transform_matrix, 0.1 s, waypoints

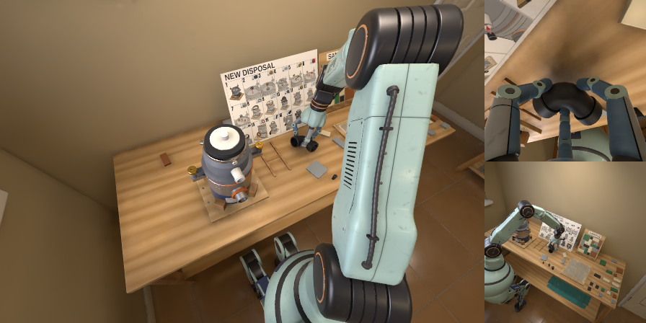R 390 -262 45, -10 17 -98, -93 -37 3, 43, tips 0 -32 145, 26 13 145, -24 13 145. Base. Camera 42 180 637, 50 -23 -83, -42 -91 0
matrix: 0.362 -0.927 -0.104 0.390 -0.912 -0.375 0.167 -0.262 -0.194 0.034 -0.980 0.045; gripper: 0.043; thumb: 0.000 -0.032 0.145; index: 0.026 0.013 0.145; middle: -0.024 0.013 0.145
base: 0.000 0.000 0.000

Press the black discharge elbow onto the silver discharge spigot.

matrix: 0.451 -0.880 -0.147 0.375 -0.864 -0.472 0.175 -0.247 -0.223 0.048 -0.974 0.075; gripper: 0.028; thumb: 0.000 -0.013 0.138; index: 0.001 0.001 0.133; middle: 0.001 -0.001 0.132
